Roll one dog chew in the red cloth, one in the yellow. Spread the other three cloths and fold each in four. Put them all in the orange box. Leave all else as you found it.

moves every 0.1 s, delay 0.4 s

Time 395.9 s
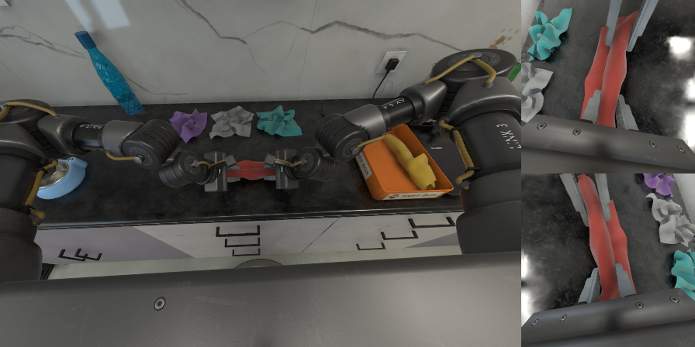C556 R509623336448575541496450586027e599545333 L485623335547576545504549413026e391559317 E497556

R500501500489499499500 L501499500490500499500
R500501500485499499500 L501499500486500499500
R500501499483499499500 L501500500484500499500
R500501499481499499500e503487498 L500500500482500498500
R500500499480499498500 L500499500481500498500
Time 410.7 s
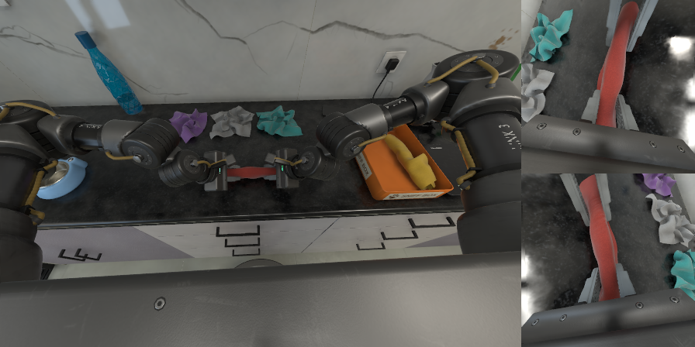C556 R509622336447575540496450587027e600545332 L485622335547575546504550413027e391559317 E497556

R500500500490499499500 L500500500490500499500
R500500500485499499500 L500500501485500498500
R500501499483499499500 L500500500483500498500
R500501500482499498500 L501500500481500499500
R500501500481500498500 L501500500481500499500e501489502
R500500500480500498500 L500499500480500499500
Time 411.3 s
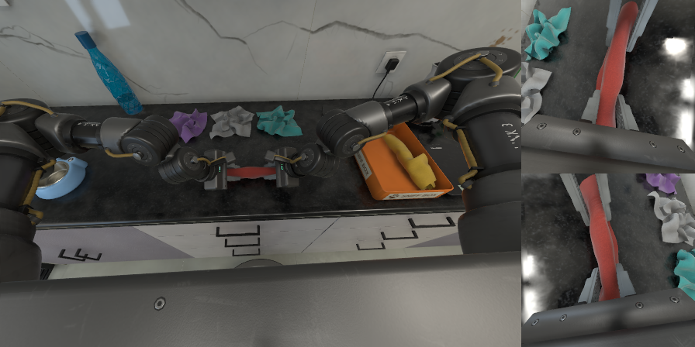C556 R509622336448578534495458591027e601543332 L485622335548579539505542409027e390557317 E497556

R500500499480500499500 L500499500480500499500
R500500499480499499500 L500500500480500499500
R500500499481499499500 L500500500481500499500
R500499499480500499500 L500499500481500499500
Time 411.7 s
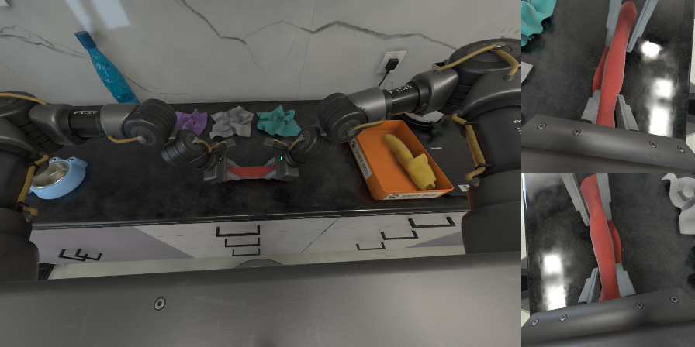C556 R509623336450585513495481598027e601541332 L485623335549585518505518402027e390554317 E497556

R500499499480500499500e492502503 L500499499481500499500
R500499499480500499500 L500499499480500499500
R500499499480499499500 L500499499480500499500
R500499499480500499500 L500499500480500499500
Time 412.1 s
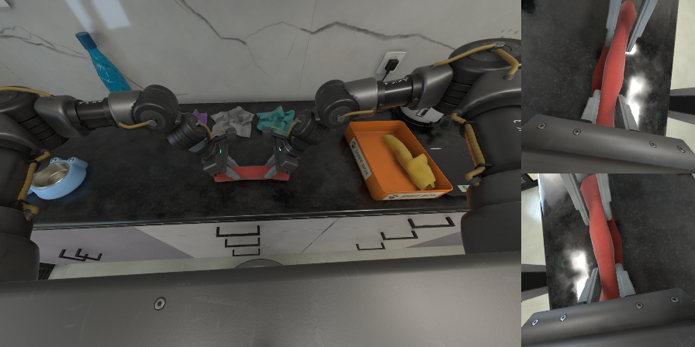C556 R509623336451587490494508600027e600542332 L485623335551586495505491400027e393554318 E497556

R500499499480500499500 L500499500481500499500
R500499498480500499500 L500499499480500499500
R500498498480500499500 L500498499480500499500
R500498499480500499506 L500498499480500499506
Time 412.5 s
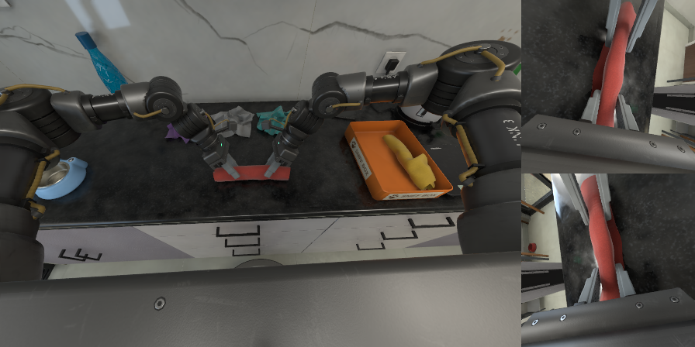C556 R509623336452581467495535594027e596543334 L485622335552581472504465406027e398554321 E497556

R500498500480500499500 L500498500480500499500
R500498500479500499500 L500499499479500500500
R500499499480500499500 L500498499480500499500
R500498499481500499500 L501498500481500499500e536494509
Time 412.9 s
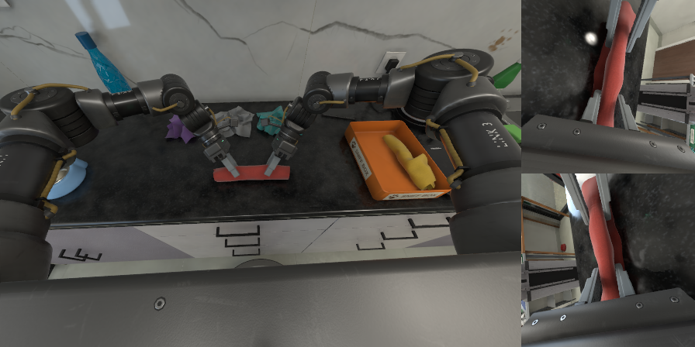C556 R509622335453570447496558581026e590547335 L485622334553570452503441419026e406556324 E497556

R500498499483500499500 L500498500483500499500
R500498499486499499500 L500498499486500500500
R500498499489499499500 L500498499489500500500
R499498499494500500500 L500499500493501500500
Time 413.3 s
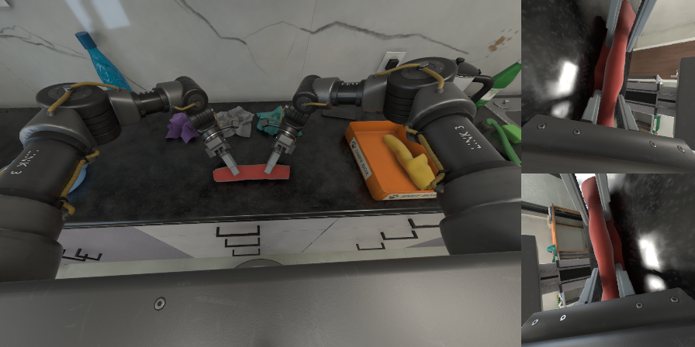C556 R509621335454554430497578562026e579552337 L485621334554553435503421438026e419556328 E497556

R500499499497500500500 L500499500
R500500499
hold
hold
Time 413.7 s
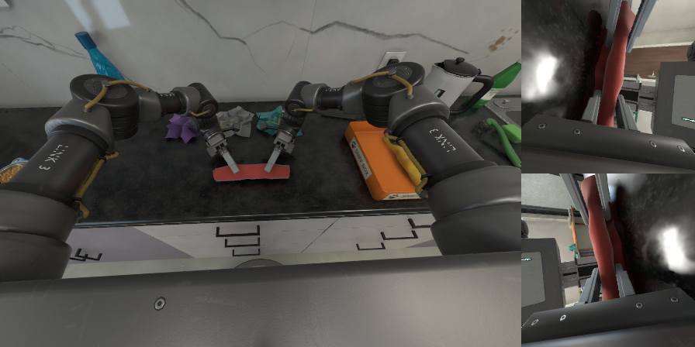C556 R509621335455541421498588547026e572554337 L485621334554540426502412453026e429555330 E497556

hold
hold
R500499499500500500514
R500498499500501500520
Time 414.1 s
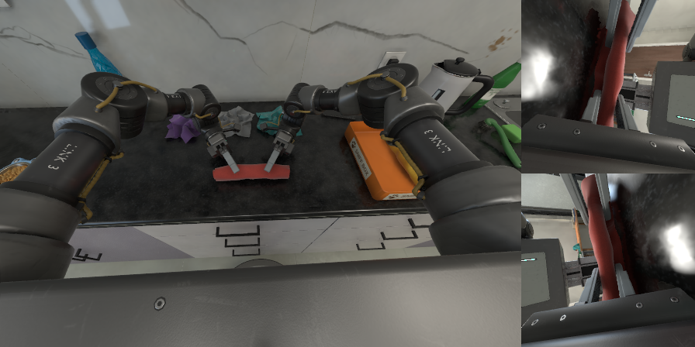C556 R509621335455540420498589546026e571554338 L485620334553539425502411455026e430554330 E497556

R500497499
R501497500
R504496504501500500500
R507495508502500500500
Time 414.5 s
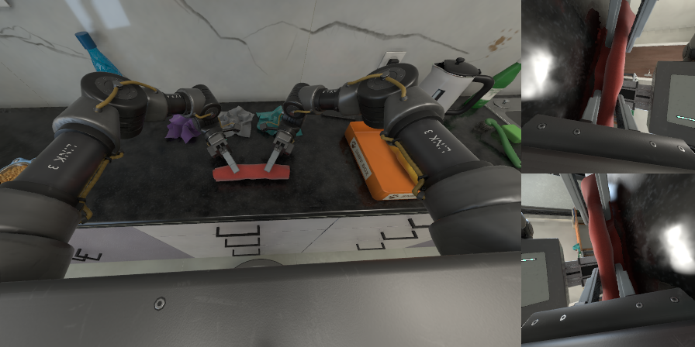C556 R509620335455540420498589546036e572554338 L485620334553539425502411455026e430554330 E497556

R510493512503500500500
R511493511505500500500
R510495506507498500500
R506498499509496499503
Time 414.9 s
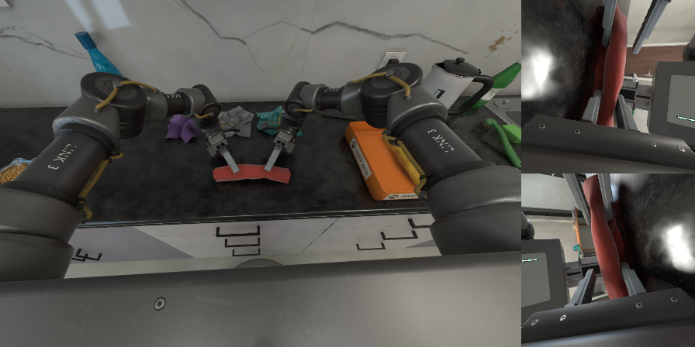C556 R510619336454540421498589546046e573552338 L485621334553539425502411455026e430554330 E497556

R500499497511495498500
R496498499512495497500
R495496500513495496500
R494496501514495496500
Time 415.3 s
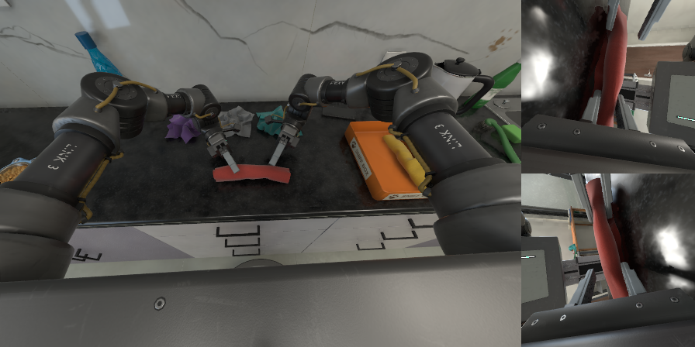C556 R513617339455546423497585553046e575547337 L485621334553539425502411455026e430555330 E497556

R494496500515495496500
R493497499515495495500e498478498
R493496498516495495500e496476496
R492497498516495494503
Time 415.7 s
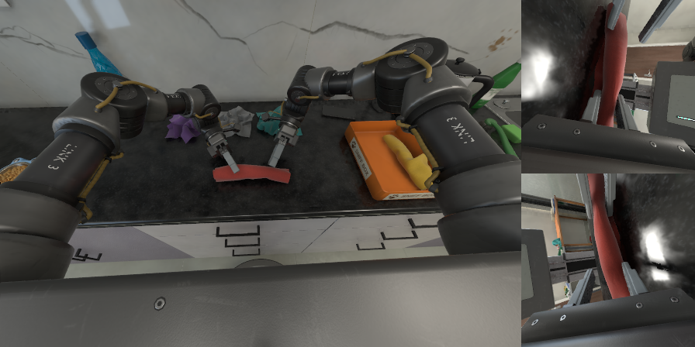C556 R512616339462560429497575566049e575541337 L485621334553539425502411455026e430554330 E497556

R492497498516496494500
R492497498517496494500
R492498498517497495500
R492498497517498497500
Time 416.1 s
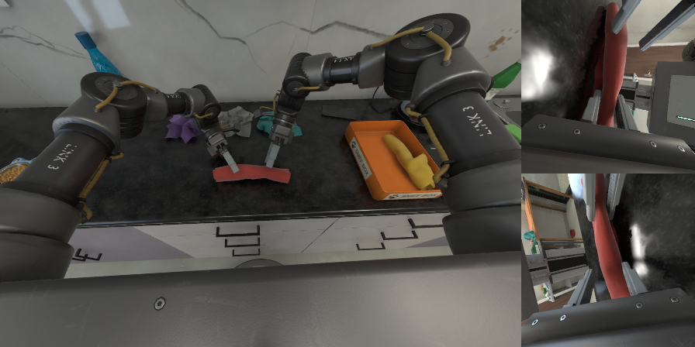C556 R509615338471576441496560580049e574532336 L485620334553539425502411455026e430554330 E497556

R493498497516499499500
R494498497516499500500
R494499497516500500500
R494499497516500501503
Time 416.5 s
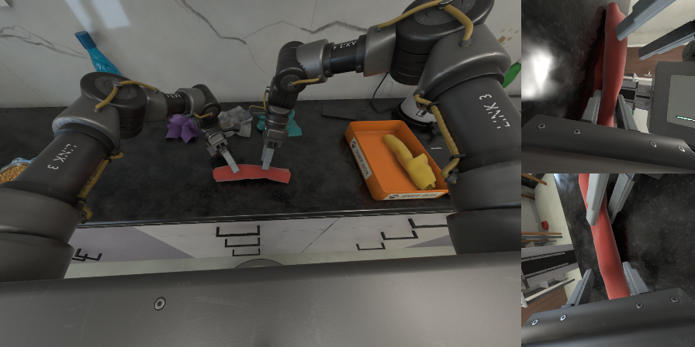C556 R506614338480589459496541591052e572525335 L485620334553539425502411455026e430554330 E497556

R494499497516500501500
R495499498515500501500e496487496
R495499497515500501500e491488496
R494500497514500501500
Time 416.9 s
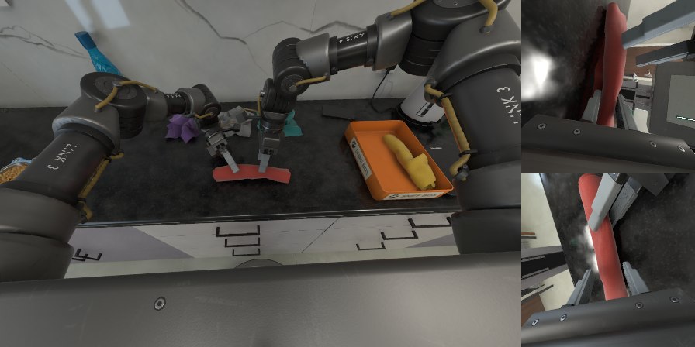C556 R504614337480596479495520598052e573521333 L485620334553539425502411455026e430554330 E497556

R494500497513500500500
R495500498512500500500
R496500498511500501500
R496501498510500501500
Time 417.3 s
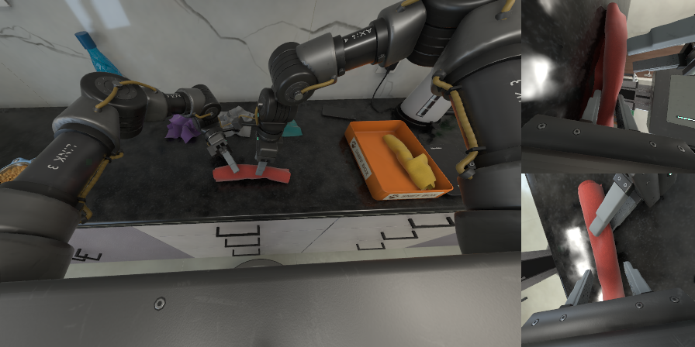C556 R502613336479598500495499600055e571517332 L485620334553539425502411455026e430554330 E497556

R497506500507500500500
R497512502
R496516503
R496515503
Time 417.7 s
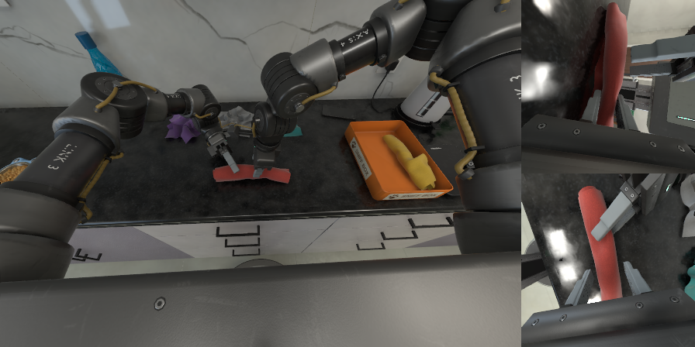C556 R500614335478596515495483598055e567516332 L485621334553539425502411455026e430555330 E497556

R497513503
R498511502500500500496
R498508501
R499505501
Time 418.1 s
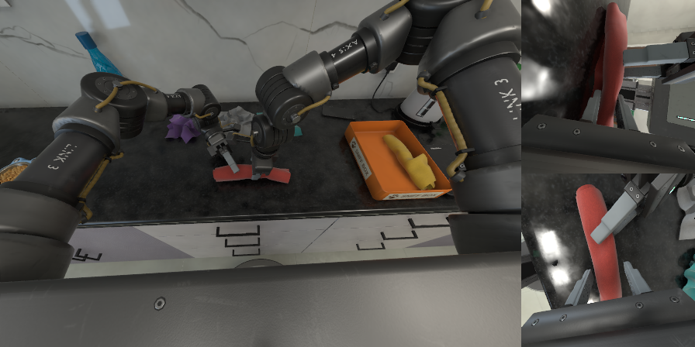C556 R498618336478596520495479598055e564519333 L485621334553539425502411455026e430555330 E497556

hold
R500501500
hold
hold
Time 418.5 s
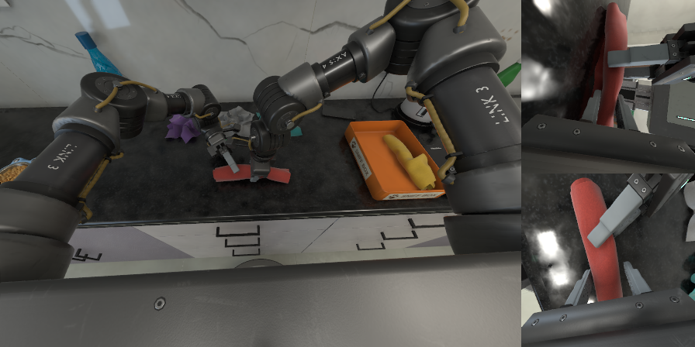C556 R497622336478596520495479598055e563523334 L485621334553539425502411455026e430554330 E497556

R500500499500500500497
hold
hold
hold
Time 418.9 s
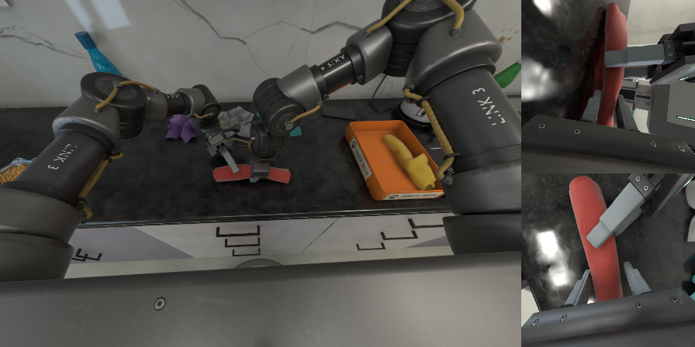C556 R497623337478596520495479598051e563523334 L485621334553539425502411455026e430554330 E497556

R500500500500500500497
R500501499500500500496
R500501499500500500497
R500501499
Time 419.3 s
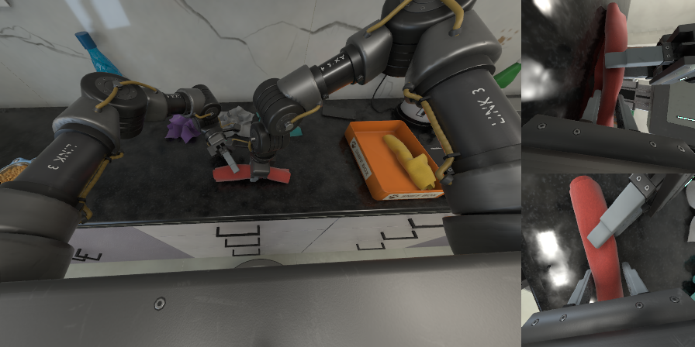C556 R497623336478596520495479598050e563523334 L485621334553539425502411455026e430554330 E497556

hold
hold
R500500500500500500496
hold
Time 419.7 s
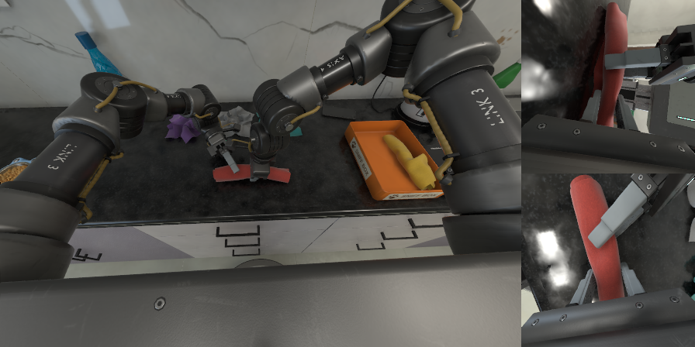C556 R497623336478596519495479598044e563523334 L485621334554539425502411455026e430554330 E497556

R500500500500500500496
hold
R500500500500500500496
hold
R500500500500500500496
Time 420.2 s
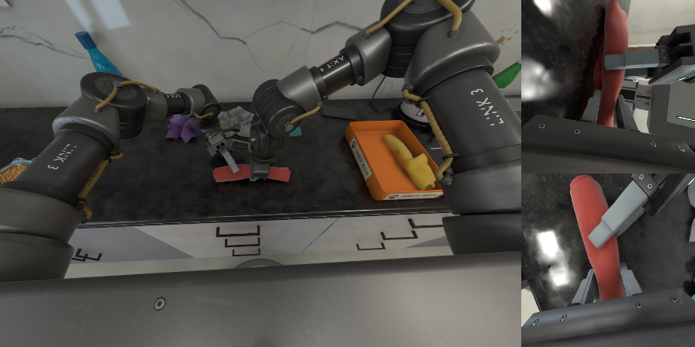C556 R497623336478596519495479598036e563523334 L485621334554539425502411454026e430555330 E497556

hold
R500500500500501500496
hold
R500500500500500500496
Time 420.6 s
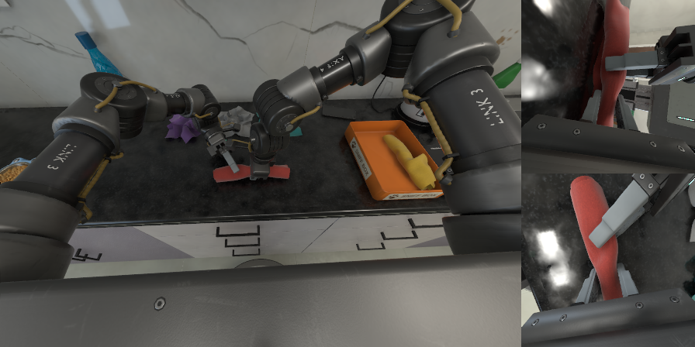C556 R497623336478596519495479598030e563523334 L485621334554539425502411454026e430555330 E497556

hold
hold
hold
L500499498500499500514
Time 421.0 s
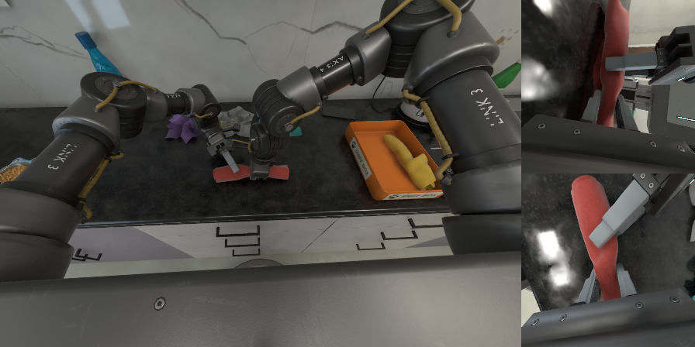C556 R497623336479596519495480598029e563523334 L485621334554539425502411454026e430554330 E497556

L500499498500499500520
L499498498
L499497499
L497495503501500500500
L493494507502500500500
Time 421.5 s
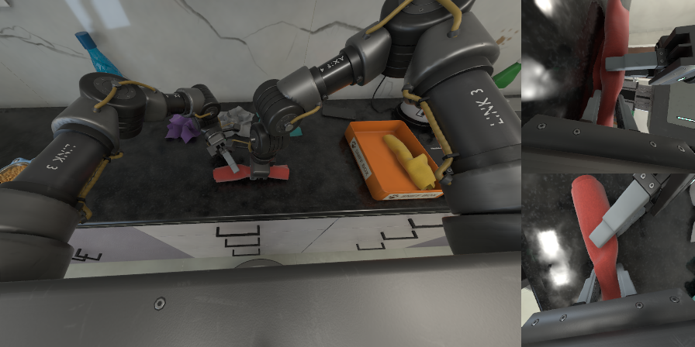C556 R497623336478596519494480598029e563523334 L485620334554540426503411454032e428555330 E497556

L489493511504500500500
L486492513507500500500
L484490514510500500500
L481487514514500501500
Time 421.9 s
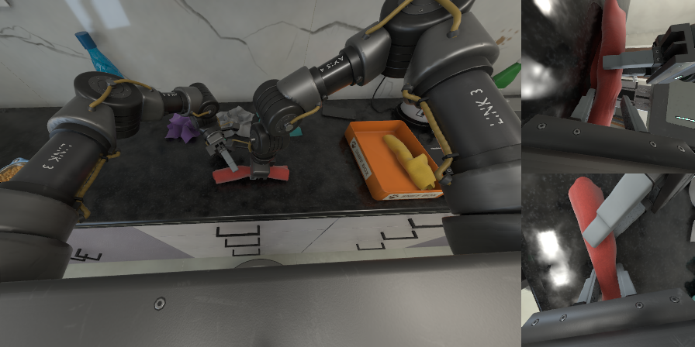C556 R497623336478596519495480598029e563524334 L483619335554540426502412453046e428553330 E497556

R500499500 L480486511515500501500
L481484508515500501500
L488489504510500500500
L495495502
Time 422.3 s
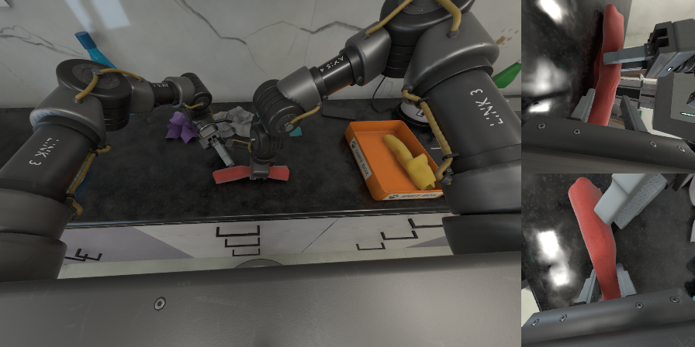C556 R497623336478596519495480598029e563524334 L477615340554549432503418443046e423547329 E497556

hold
hold
hold
hold
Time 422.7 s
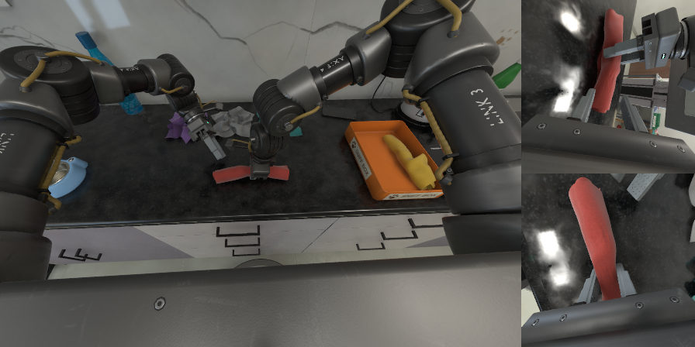C556 R497623336479596519495479598029e563523334 L472611343554559440503427431046e413542327 E497556

L500500498
hold
hold
hold
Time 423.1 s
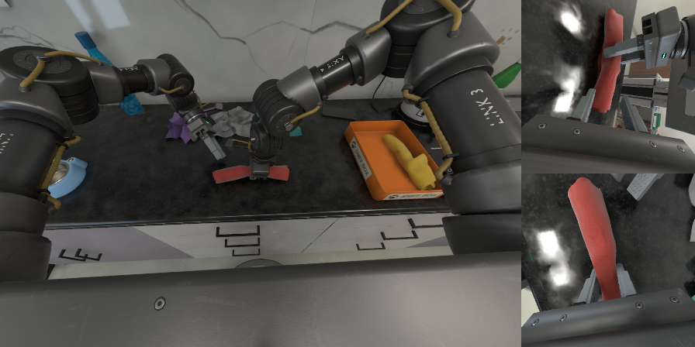C556 R497623336478596519495480598029e563523334 L472611343554559440503427432046e413542327 E497556

R501495500
R502489500499498501500
R503484501498497501500e510486496
R504482501497497500500
R505481502497497500500
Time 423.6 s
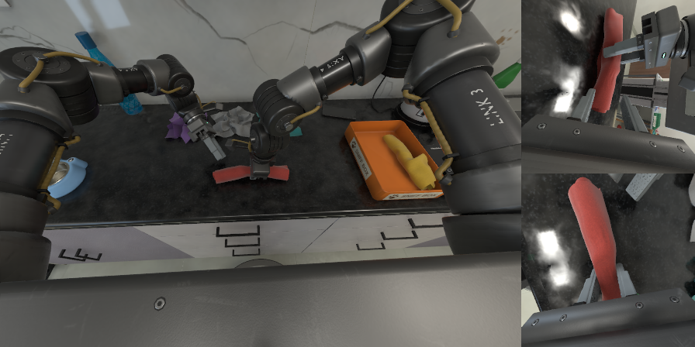C556 R497623336478596519495480598029e563523334 L472611342554559440503427432046e413543327 E497556

R505481502497496500500
R505483502498495500500
R506486502498495500500
R509488502497494499500
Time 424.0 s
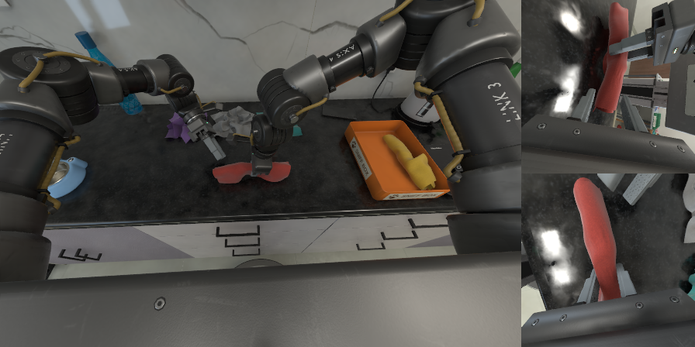C556 R498617336477596515491482598029e567518332 L472611342554559440503427432046e413543327 E497556

R513489503497493499500
R518490504497491499500
R523491505497490498500
R528491506497489498500
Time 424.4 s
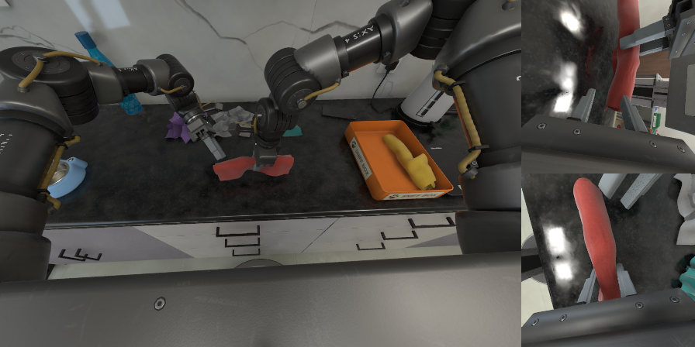C556 R501611337477597511485485598029e572514331 L472611342554559440503427432046e413543327 E497556

R532491506497488498500e526492493
R536491506497486498500e529491491
R539492506497485498500e528491490
R542493507497485498500
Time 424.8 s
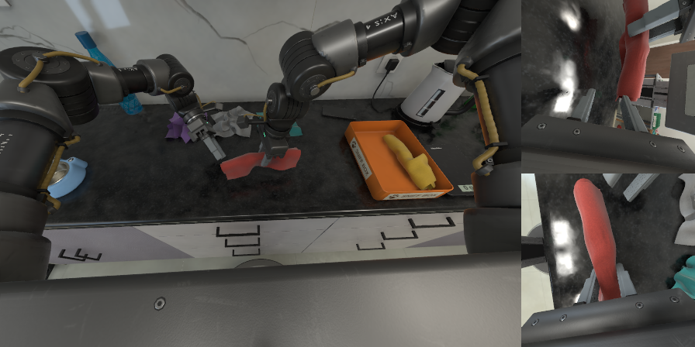C556 R508607339478597504473490596029e580512330 L472611342554559440503427432046e413543327 E497556

R544493507497484498500
R544494507497484499500
R544495506498484499500
R544496506498485499500
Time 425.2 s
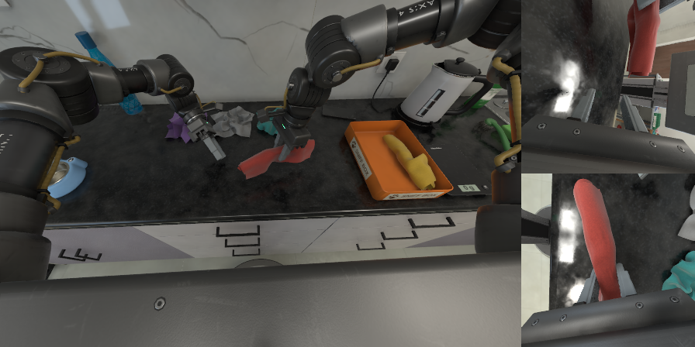C556 R522604342480598496455494589029e592509326 L472611342554559440503427432046e413543327 E497556

R543496506499485499500
R541497505499485500500e522503491
R540499504499485500500e521505492
R538500503500486500500e522509493
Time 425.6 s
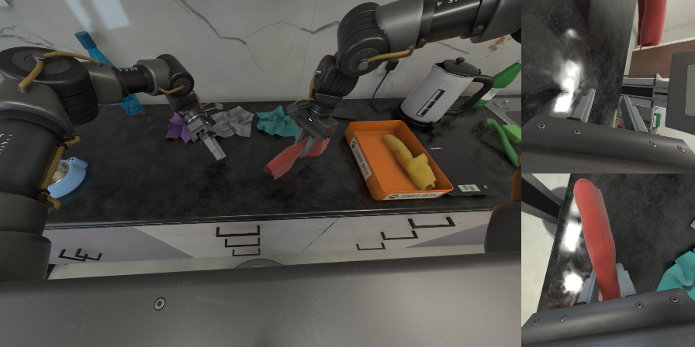C556 R539602344483598489437498578029e602508322 L472611342554559440503427432046e413543327 E497556

R538500503500487499500e521507492
R538501503501487499500e519507492
R539502503500486499500e519508492
R541503503500486500500
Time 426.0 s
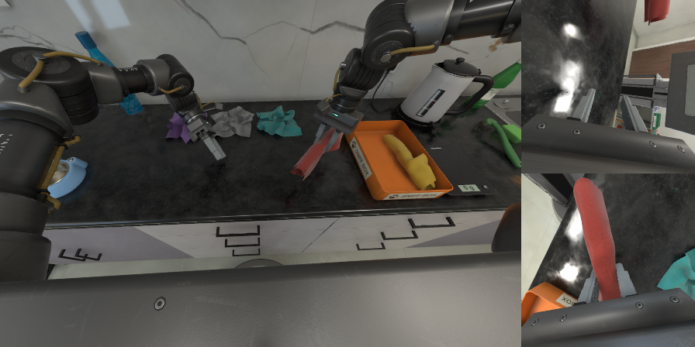C556 R556601346486598484423499564029e611510318 L472611342554559440503427432046e413543327 E497556

R542504503500486500500
R542504503501486500500
R542504503501485499500
R541504502501485499500
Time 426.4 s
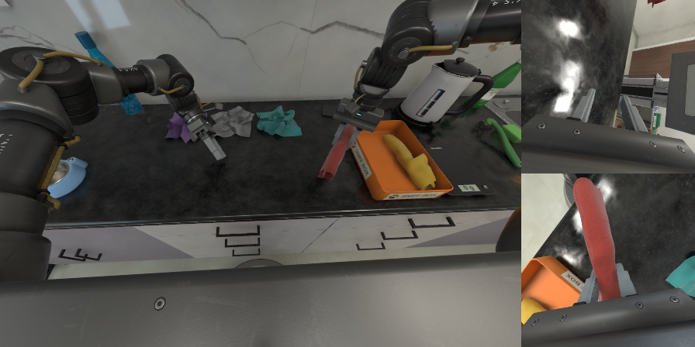C556 R571602348489598482413499549029e619513315 L472611342554559440503427432046e413543327 E497556

R540504503500486499500
R540505503500487499500
R539505503500487500500e506499495
R536505502500488500500e505498495
